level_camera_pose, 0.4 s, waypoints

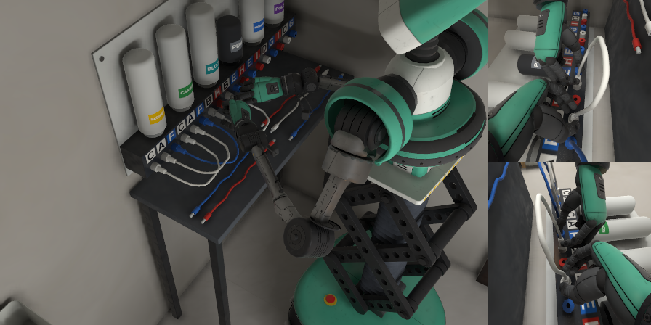R -40 1110 1314, -73 55 41, -66 -41 -62, 19, tips 15 30 124, 23 64 125, 6 64 125, -10 40 66, -21 39 60. L -92 1109 1234, -65 57 51, -30 42 -86, 19, tips 15 -29 124, 23 -63 125, 6 -64 125, -10 -40 66, -22 -39 60. Base. Camera 1241, -2 73 68, 100 3 0
R490778578427555541434459438019t500500500i500500500m500500500r500500500l500500500 L477777558435557551470542414019t500500500i500500500m500500500r500500500l500500500 B500500500

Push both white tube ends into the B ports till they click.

R490777579427555541433459438010t500504500i500495500m500496500r500500499l500500499 L477778558435556551469542415011t500496500i500503500m500504500r500500499
